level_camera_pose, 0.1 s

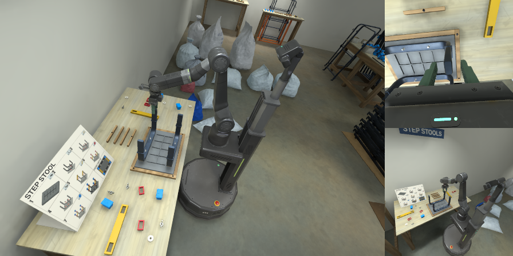R -114 815 997, 1 100 -1, 13 0 99, 50. Base. Camera 1047, 11 68 72, 99 -16 0
R472704499501600499513500599050 B500500500

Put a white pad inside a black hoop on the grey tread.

R472694504
